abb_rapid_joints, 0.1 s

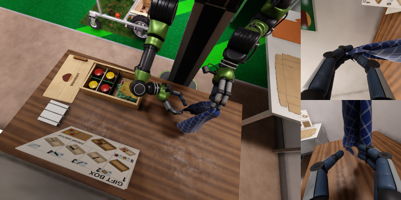R joints 1 26 34 66 -106 -26, 551 -3 200, 26 93 -27, 96 -27 0, 34, tips 0 -26 146, 12 25 147, -12 25 147. L joints -25 -6 118 -12 -76 26, 585 77 385, 98 0 -21, -21 -8 -97, 0, tips 0 3 145, 12 -3 148, -12 -5 147. Torso joints 842. Base. Camera 845 -106 813, -41 -8 -91, -34 94 7
T_ROB_R: MoveAbsJ [1.0,26.2,34.2,65.6,-105.8,-25.8], vmax, fine, tool0;
T_ROB_R: g_MoveTo 34.1;
T_ROB_R: Set_thumb [0.0,-26.3,145.7];
T_ROB_R: Set_index [11.5,24.8,146.8];
T_ROB_R: Set_middle [-11.5,24.9,146.6];
T_ROB_L: MoveAbsJ [-24.7,-6.2,118.4,-12.4,-75.7,26.3], vmax, fine, tool0;
T_ROB_L: g_MoveTo 0.0;
T_ROB_L: Set_thumb [0.0,2.8,145.2];
T_ROB_L: Set_index [11.5,-3.2,147.8];
T_ROB_L: Set_middle [-11.5,-4.8,146.6];
Set_torso [841.7];
Set_base [0.0,0.0,0.0];

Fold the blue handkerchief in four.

T_ROB_R: MoveAbsJ [-0.7,31.3,24.1,64.1,-104.0,-30.6], vmax, fine, tool0;
T_ROB_R: g_MoveTo 34.2;
T_ROB_R: Set_thumb [0.0,-26.4,145.7];
T_ROB_R: Set_index [11.5,24.9,146.7];
T_ROB_R: Set_middle [-11.5,25.0,146.5];
T_ROB_L: Set_thumb [0.0,-20.2,131.2];
T_ROB_L: Set_index [11.5,17.5,136.1];
T_ROB_L: Set_middle [-11.5,13.9,136.1];
Set_base [-0.1,0.0,0.0];
